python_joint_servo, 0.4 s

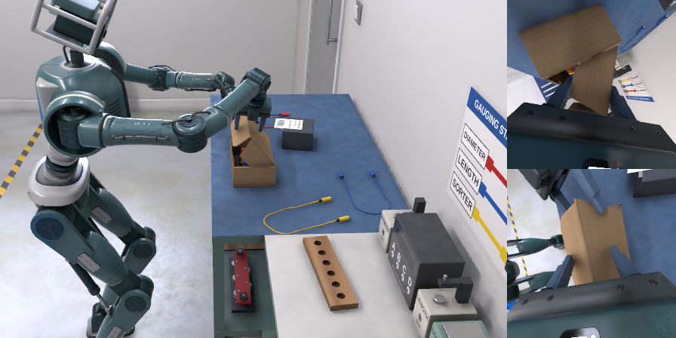R joints 90 14 -77 65 -78 88 -36, 541 7 163, -8 38 -92, 99 -3 -10, 68. L joints 51 46 -50 97 -80 47 97, 544 93 121, 34 -83 -44, 78 -2 63, 64. Torso joints 365. Base. Camera 370 -1657 1003, 10 85 -51, 99 -10 2
right.servo_j([1.568, 0.244, -1.336, 1.131, -1.360, 1.529, -0.623])
right.gripper.move(0.068)
left.servo_j([0.896, 0.796, -0.876, 1.698, -1.391, 0.825, 1.685])
left.gripper.move(0.064)
torso.move(0.365)
base.move(0.000, 0.000, 0.000)

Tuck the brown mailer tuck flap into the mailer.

right.servo_j([1.545, 0.165, -1.344, 0.934, -1.335, 1.572, -0.724])
left.servo_j([0.905, 0.794, -0.880, 1.694, -1.391, 0.836, 1.697])
left.gripper.move(0.050)
